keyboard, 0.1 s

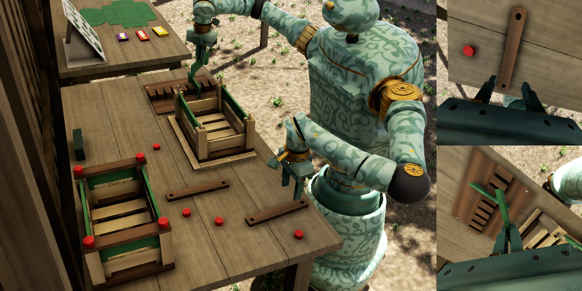R -71 685 1527, -8 100 3, 92 9 -39, 7. L 211 803 896, 0 100 0, -40 0 92, 54. Base. Camera 869, 0 59 81, 100 0 0

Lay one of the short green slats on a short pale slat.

R> r5 s11 e4 x7
